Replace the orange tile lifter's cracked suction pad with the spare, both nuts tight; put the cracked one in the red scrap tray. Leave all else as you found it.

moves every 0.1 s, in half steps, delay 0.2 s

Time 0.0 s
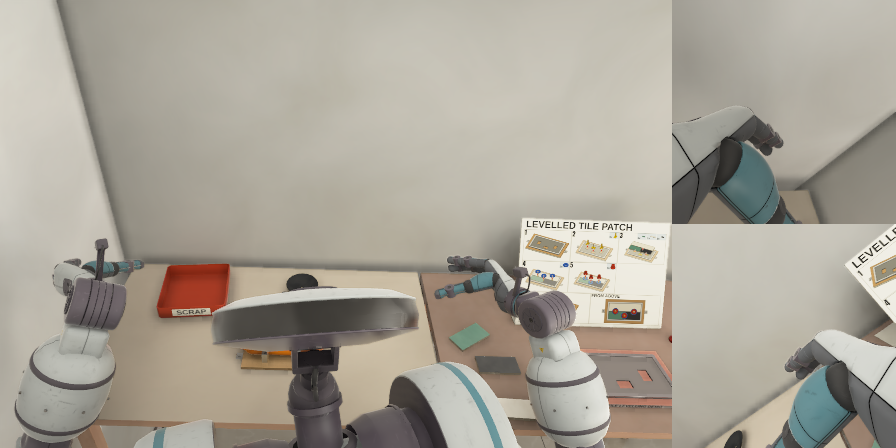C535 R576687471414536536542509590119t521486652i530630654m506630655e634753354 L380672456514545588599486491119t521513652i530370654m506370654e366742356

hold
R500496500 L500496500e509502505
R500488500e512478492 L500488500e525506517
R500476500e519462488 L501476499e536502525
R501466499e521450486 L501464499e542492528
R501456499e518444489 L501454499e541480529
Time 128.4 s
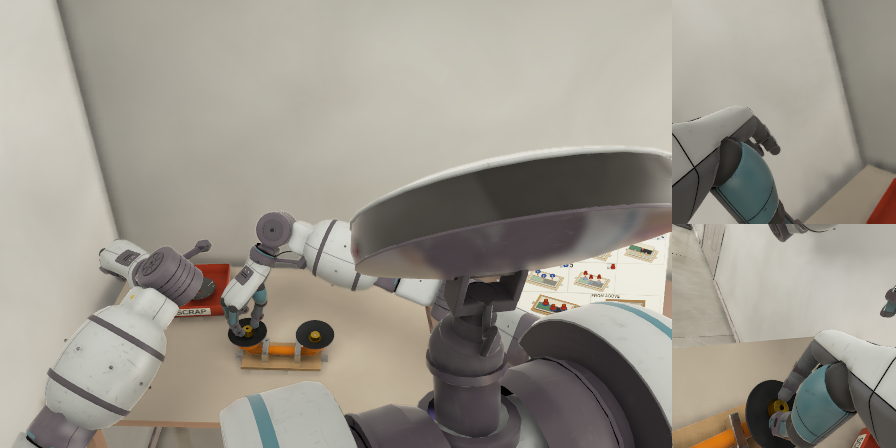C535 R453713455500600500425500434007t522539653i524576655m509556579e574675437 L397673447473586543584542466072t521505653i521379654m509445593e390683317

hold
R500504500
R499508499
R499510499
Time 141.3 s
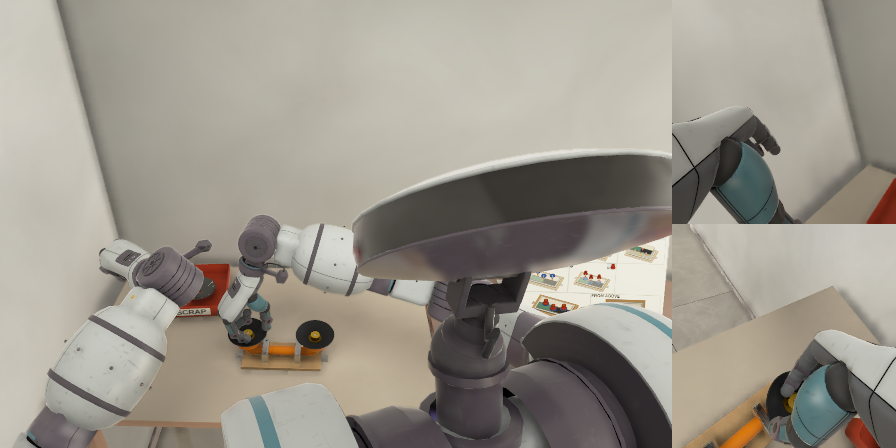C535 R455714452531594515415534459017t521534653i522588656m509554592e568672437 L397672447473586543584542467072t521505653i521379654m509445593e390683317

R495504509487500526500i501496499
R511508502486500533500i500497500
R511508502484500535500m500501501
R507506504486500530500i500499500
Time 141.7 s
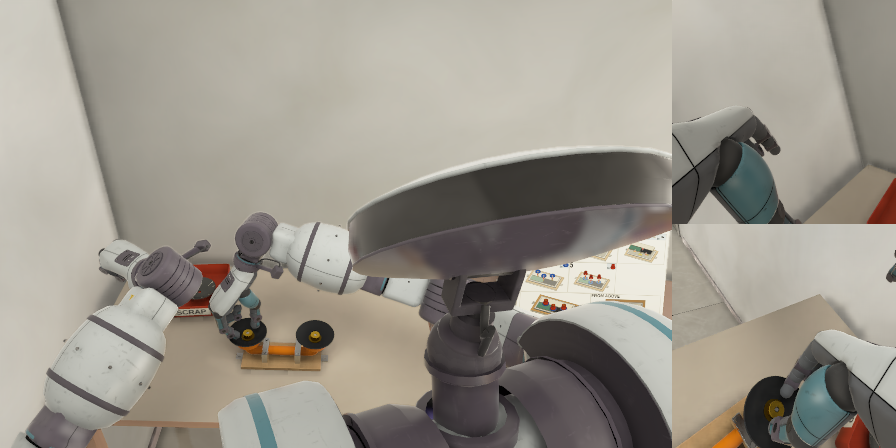C535 R452715455517598508411519457015t521534653i523583655m509554592e571676435 L397673447474586543584542466072t521505653i521379654m509445593e390683317

R504506504490500523500
hold
R501502499499500504500
hold
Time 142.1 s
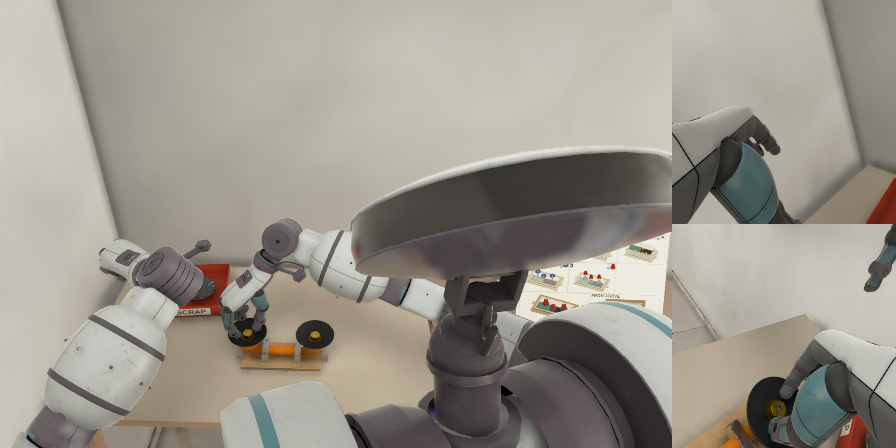C535 R452716455501600500410501457015t521534653i523582655m509555593e578683432 L397673447474586543584542466072t521505653i521379654m509445593e390683317

hold
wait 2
R501506501500504500500t500504500i500496500
R501508501500508500500t500506500i500495500e511500500
R503506500500518500500i500494500
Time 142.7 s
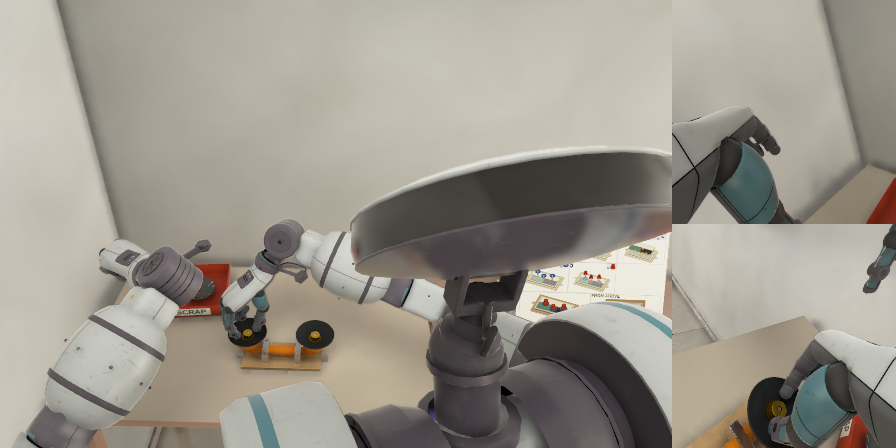C535 R452716455500600500410500457014t521534653i523582655m509555593e578683432 L397673447473586543584542466072t521505653i521379654m509445593e390683317

R500500500500530500500t501500500i501494500
R500502497500548500500t500502499i500498499
R501502499500562500500t501508498i501494498m500500499
R503502500503574500500t502514497i502490497m500499496
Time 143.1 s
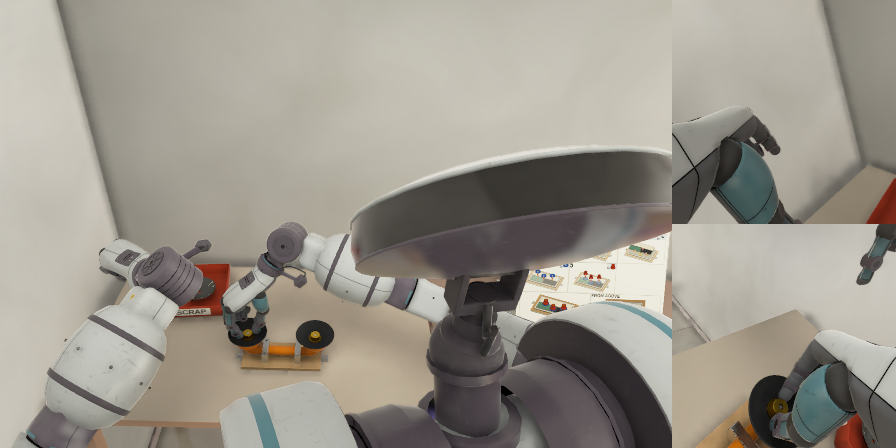C535 R452717455501600500404500472009t521536654i524577655m509555593e582685431 L397673447474586543584542466072t521505653i521379654m509445593e390682317

R501500499503580500500t503517496i502487496
R501500499503570500500t503515496m500500496
R500500500501556501500i502486496m500500496
R499500499503550500500m500500496
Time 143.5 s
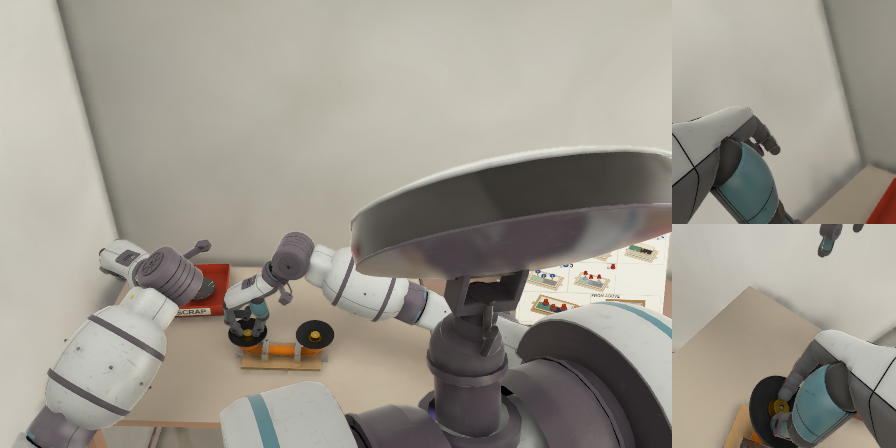C535 R453717455501600499403501524006t520539653i524576655m509554589e587691426 L397673447474586543584542466072t521505653i521379654m509445593e390683317

R499500499503548500500m500500496
R500500500503548500500
R500500500501546499500t505515496m500500496
R499500499501546499500
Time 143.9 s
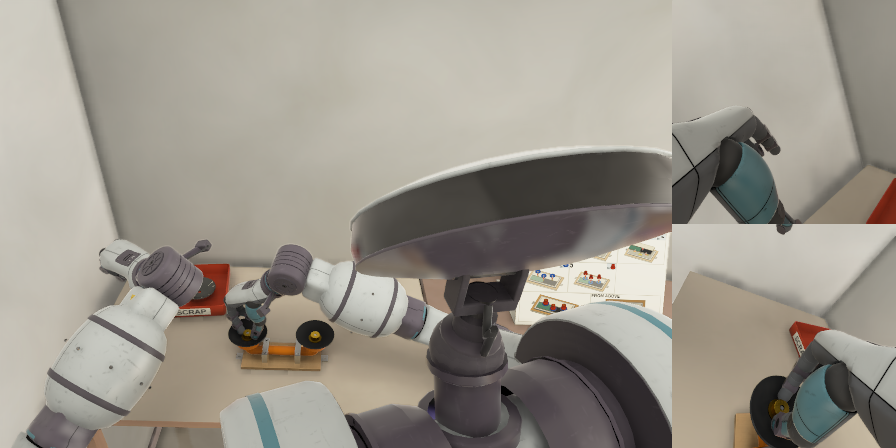C535 R453717455500600499417500556006t519539653i524576655m509554584e584697421 L397673447473586543584542466072t521505653i521379654m509445593e390682317

R500500500501548499500m500500496
R500500500501548499500
R500500500503548497500t507515496m500501498e461512483
R500500500503548497500
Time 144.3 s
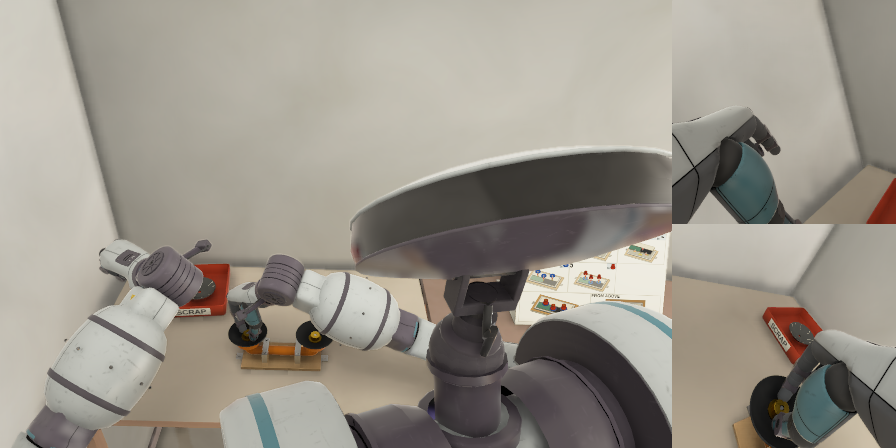C535 R453717455499600499440501580006t518539653i525576655m509554580e578701416 L397673447473586543584542466072t521505653i521379654m509445593e390682317

R499500499501546499500
R499500499501542499500
R497500497501536499500t510515496i501488496
R497500497501522499500
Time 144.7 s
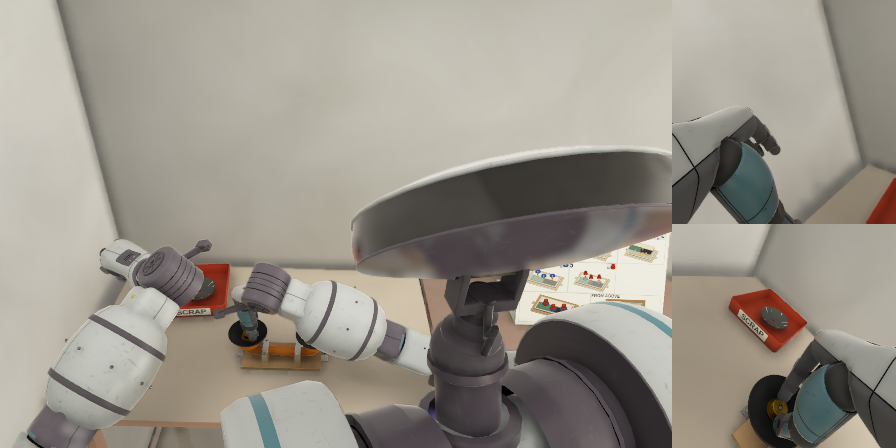C535 R454717455500600499469501595006t517539653i525575655m509555579e570703413 L397673447473586543584542466072t521505653i521379654m509445593e390683317

hold
hold
R499500501
Rt509516496i501486496
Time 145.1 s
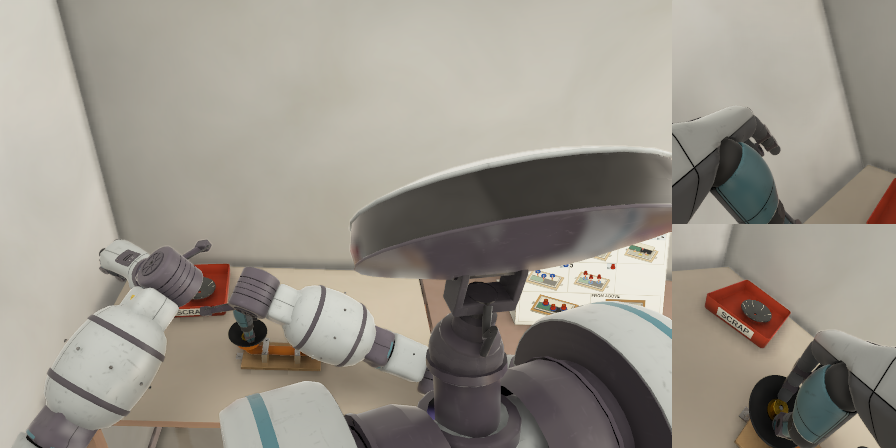C535 R453717455500600500482500598006t519539653i524576655m509555579e566704411 L397673447473586543584542466072t521505653i521379654m509445593e390683317

R499500501501508499500t509517495i502485495
R499502501501516499500
R499502501500524500500e476500494
R499500501500532500500
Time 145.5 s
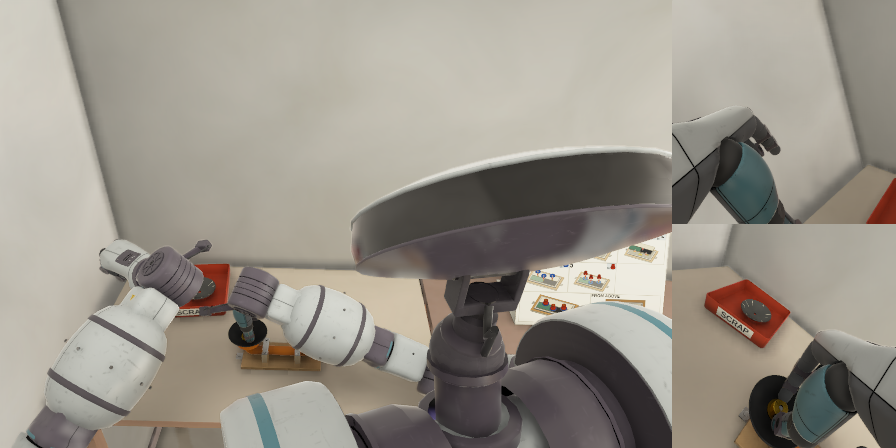C535 R453717455500600500485500599006t519539653i524576655m509555579e565704411 L397673447473586543584542466072t521505653i521379654m509445593e390683317

R499500501500532500500
R497500500501528499500
R497500500
R499500501503506500500
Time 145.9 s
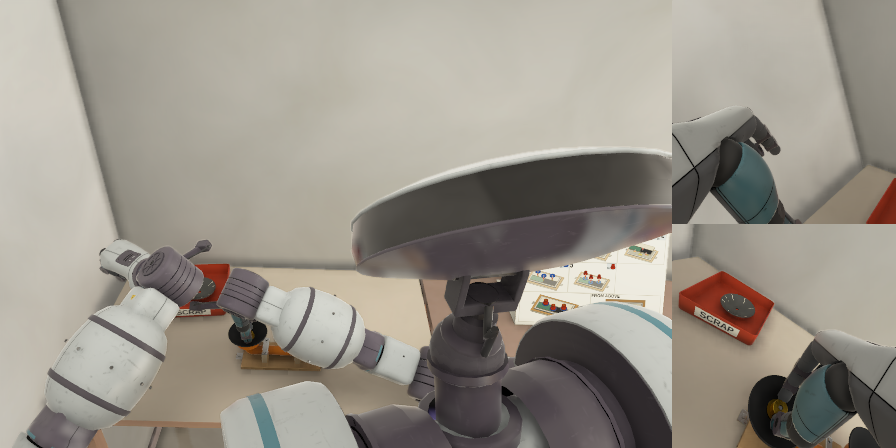C535 R454717455500600499505501600006t521539653i524576655m509555579e559704408 L397673447473586543584542466072t521505653i521379654m509445593e390683317

hold
R499502501500502500500
hold
Rt506513497i501489497
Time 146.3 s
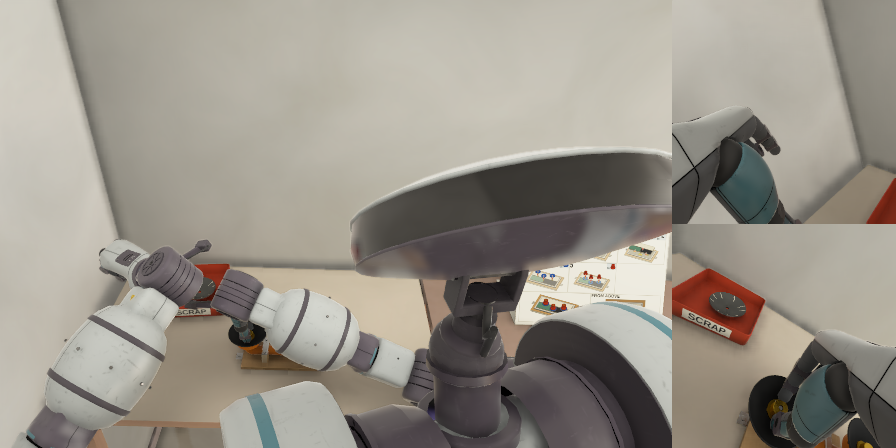C535 R454717455500600500509500600006t521539653i524576655m509555579e558704408 L397673447473586543584542466072t521505653i521379654m509445593e390683317

R499500501t502505499i500496499
Rt500499500i500501500
hold
Ri500501500
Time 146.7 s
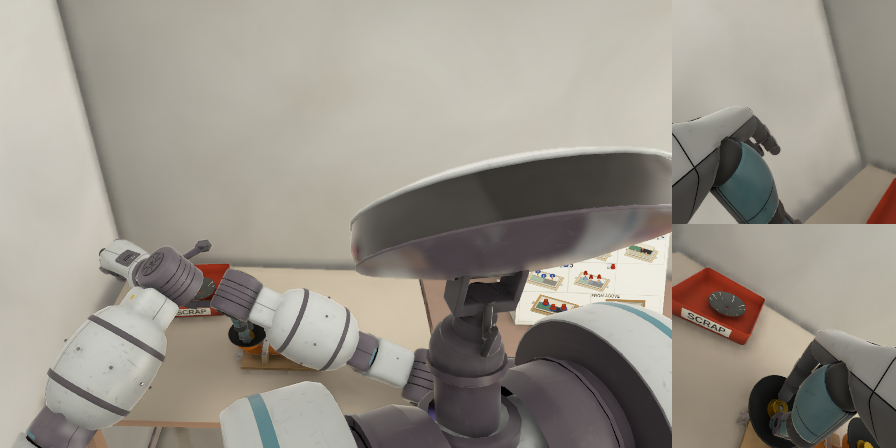C535 R453717455500600500510500600007t521538653i524576655m509555579e558704408 L397673447473586543584542466072t521505653i521379654m509445593e390683317

Rt501500500
Rt501498500i500503500
Rt501496500i500504500
Rt501496500
Rt500496500
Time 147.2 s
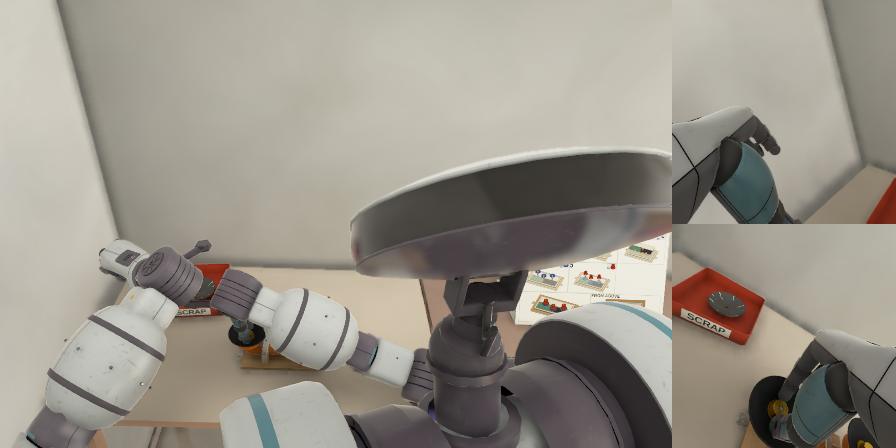C535 R453717455500600500510500599011t521535653i524579655m509555579e558704408 L397673447473586543584542466072t521505653i521379654m509445593e390683317

Rt500497500
Rt500497500
R500496500
R500482500t500497500
R501466499500496500500t500498500
